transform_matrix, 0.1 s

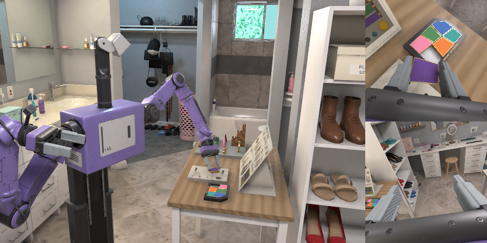R 351 -352 481, 82 55 -18, 55 -83 -2, 94. L 318 499 100, 58 -37 -72, -53 -85 0, 49. Base. Camera 1124 -834 809, -59 76 -28, 79 61 1
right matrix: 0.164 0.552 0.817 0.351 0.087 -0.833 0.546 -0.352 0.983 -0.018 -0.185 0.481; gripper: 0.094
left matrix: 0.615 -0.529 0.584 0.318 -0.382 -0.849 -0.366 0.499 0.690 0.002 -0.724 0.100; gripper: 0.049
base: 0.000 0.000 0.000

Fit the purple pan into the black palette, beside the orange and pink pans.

right matrix: 0.164 0.553 0.817 0.351 0.087 -0.833 0.546 -0.352 0.983 -0.018 -0.185 0.481
left matrix: 0.509 -0.712 0.483 0.341 -0.515 -0.702 -0.492 0.470 0.689 0.002 -0.724 0.090; gripper: 0.043
